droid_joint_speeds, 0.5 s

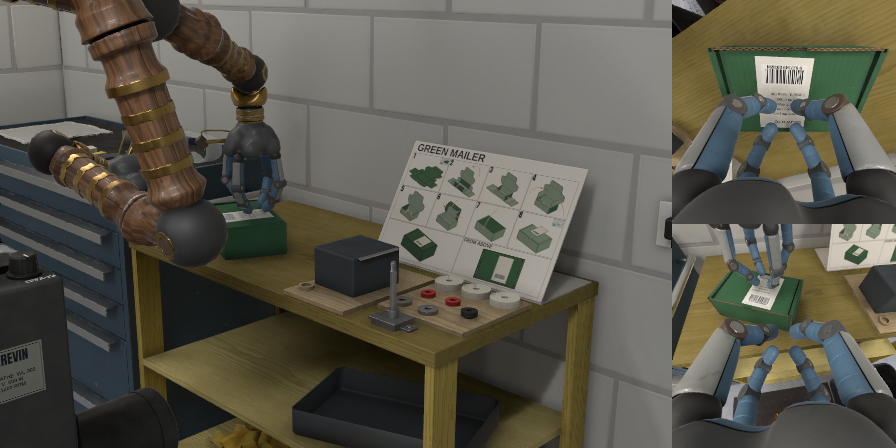R joints 62 22 -141 123 131 109 38, 448 -19 124, 82 -26 -50, -56 -56 -61, 30, tips 0 -25 178, 25 0 179, 0 25 179, -25 0 179. L joints -68 79 109 88 -78 -70 -102, 658 -37 95, 2 -1 -100, -20 98 -1, 36, tips 0 27 179, 28 0 179, 0 -28 179, -28 -1 180. Torso joints 500. Base. Camera -746 -1324 573, 77 58 -27, 60 -80 0

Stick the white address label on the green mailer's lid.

[0.00, 0.00, 0.00, 0.00, 0.00, 0.00, 0.00, 0.84, 0.000, 0.000, 0.000, 0.000, 0.000, 0.000, 0.000, 0.000, 0.000, 0.000, 0.000, 0.000, -0.01, -0.03, 0.06, 0.08, 0.06, 0.04, -0.10, 0.82, 0.000, 0.000, 0.000, -0.003, 0.000, 0.000, 0.000, 0.000, 0.000, 0.002, 0.000, 0.000, -0.001, 0.000, 0.000, 0.000]
